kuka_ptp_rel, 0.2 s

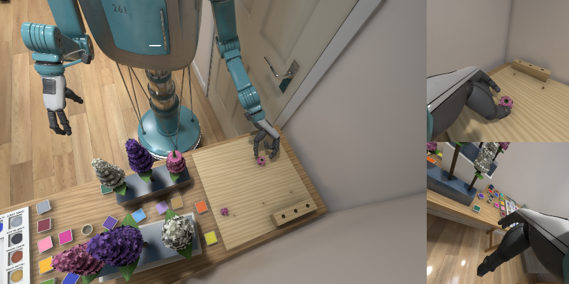R joints 13 3 -16 131 -5 -104 15, 417 -162 171, 0 0 -100, 100 0 0, 96, tips 15 -12 123, 21 106 124, 4 106 125. L joints -10 12 21 105 -12 -47 94, 423 491 49, 70 -7 -71, -9 -100 0, 26, tips 15 -19 124, 15 -75 125, 7 -44 74. Torso joints 407. Base. Camera 751 249 761, -45 6 -89, -7 99 10

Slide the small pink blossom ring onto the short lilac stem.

L: PTP_REL {A1 1.48, A2 0.71, A3 -1.72, A4 -3.93, A5 -2.02, A6 1.92, A7 2.73}
L: GRIP(25.7)
L: SET_thumb({thumb_x 0.0, thumb_y -1.7, thumb_z 0.0})
